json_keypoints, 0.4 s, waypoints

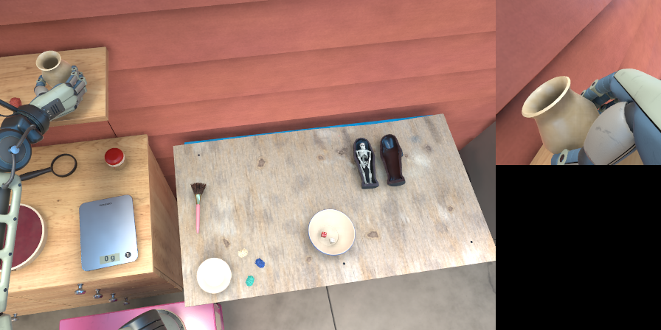R 802 -21 1340, 93 18 -33, 18 -98 -3, 52, tips 11 9 104, 17 74 105, 3 74 105, -11 72 102, -23 69 92. Camera 248 -341 2026, 39 -7 -92, -14 -99 2
{"arm": {"points": [690.6, -42.5, 1379.2, 795.6, 13.9, 1340.8, 808.4, -56.6, 1339.0], "thumb": [11.3, 9.5, 104.4], "index": [16.8, 74.0, 105.5], "middle": [3.0, 73.5, 105.4], "ring": [-10.7, 72.0, 102.1], "little": [-23.1, 69.3, 91.5]}}

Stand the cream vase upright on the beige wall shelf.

{"arm": {"points": [692.0, -39.0, 1374.7, 798.0, 10.0, 1335.2, 808.2, -46.0, 1334.1], "thumb": [15.3, 53.5, 88.4], "index": [16.2, 46.0, 101.4], "middle": [3.8, 57.4, 102.3], "ring": [-9.7, 63.7, 101.1], "little": [-23.0, 69.1, 91.5]}}
